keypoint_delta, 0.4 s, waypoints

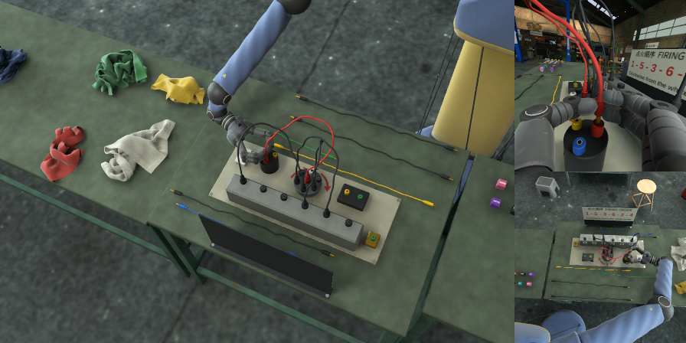R -121 1632 936, 70 7 -71, -71 -5 -70, 6, tips 0 -16 158, 15 12 160, -15 14 160. Base. Camera 2623, -8 88 47, 100 9 0

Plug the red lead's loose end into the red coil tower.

R498506502496500496504500504t500507496i500493496m500493497 B500500500
